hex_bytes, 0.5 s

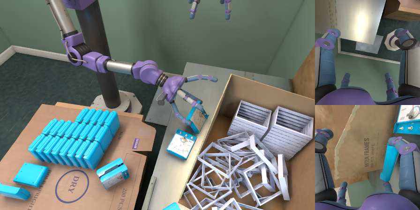R 178 694 584, 83 31 -46, 14 68 72, 195, tips 0 -124 170, 94 -3 181, -4 94 181, -124 0 170. L 233 444 967, 0 100 0, -75 0 -66, 195, tips 0 110 179, 110 0 179, 0 -110 179, -110 0 179. Camera 1615, -1 77 64, 100 1 0

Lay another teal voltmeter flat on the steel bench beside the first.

8D98D86D67ED7EB7FC0F48008008008008008008008008008008008008007FF800800800800000800800800800800800800800800800800800
